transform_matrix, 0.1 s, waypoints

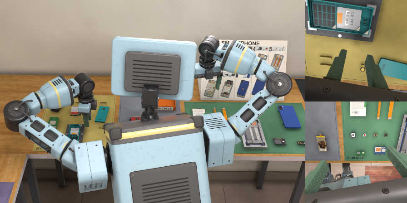R 329 -281 244, 0 0 -100, 0 -100 0, 110. L 433 217 64, 0 0 -100, 95 -32 0, 36. Base. Camera -1095 317 1370, 76 -20 -62, -24 -97 2
right matrix: 1.000 0.000 0.001 0.329 0.000 -1.000 -0.001 -0.281 0.001 0.001 -1.000 0.244; gripper: 0.110
left matrix: 0.324 0.946 -0.002 0.433 0.946 -0.324 0.000 0.217 -0.001 -0.002 -1.000 0.064; gripper: 0.036
base: 0.000 0.000 0.000

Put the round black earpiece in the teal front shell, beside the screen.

right matrix: 1.000 0.000 0.001 0.329 0.000 -1.000 0.000 -0.281 0.001 0.000 -1.000 0.244
left matrix: 0.366 0.931 -0.003 0.438 0.931 -0.366 -0.003 0.158 -0.004 -0.001 -1.000 0.054
